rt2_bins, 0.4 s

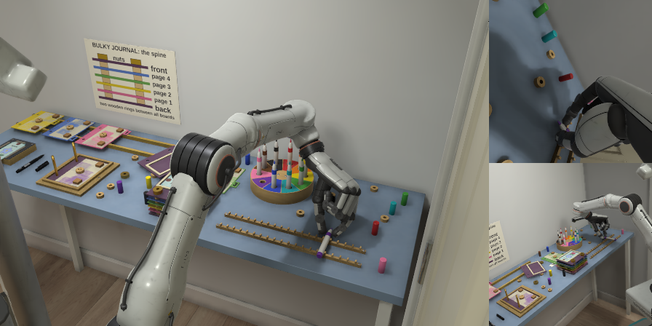R 628 26 31, -43 -20 -88, 43 -90 0, 1, tips 29 48 177, 30 82 177, 8 57 91, -14 53 84, -30 53 77. Base. Camera -168 -559 811, 56 65 -52, 75 -66 0

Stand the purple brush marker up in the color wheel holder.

0 128 128 127 128 128 128 255 128 130 128 128 125 127 128 128 128 128 128 128 128 128 128 128 128 128
